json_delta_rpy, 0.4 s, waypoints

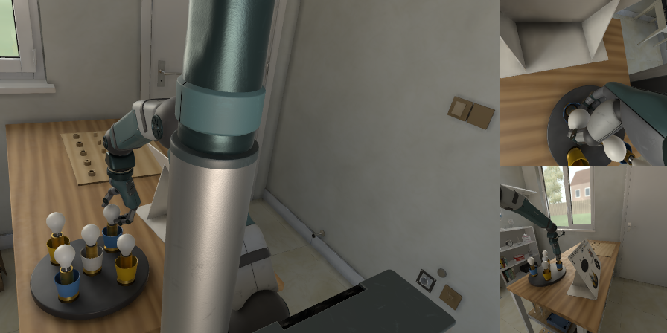R 672 36 159, 46 39 -80, -60 -52 -60, 38, tips 16 19 125, 21 73 125, 4 72 125. Base. Camera -235 280 796, 71 -55 -44, -55 -82 14

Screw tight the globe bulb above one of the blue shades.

{"arm": {"position": {"x": -0.6, "y": 1.4, "z": -0.3}, "rotation": {"roll": 0.1, "pitch": 0.2, "yaw": -25.8}, "grip": 0.25, "thumb": {"thumb_x": 2.0, "thumb_y": 14.0, "thumb_z": -2.2}, "index": {"index_x": -0.6, "index_y": -7.6, "index_z": -1.2}, "middle": {"middle_x": 0.3, "middle_y": -2.6, "middle_z": -1.0}}}
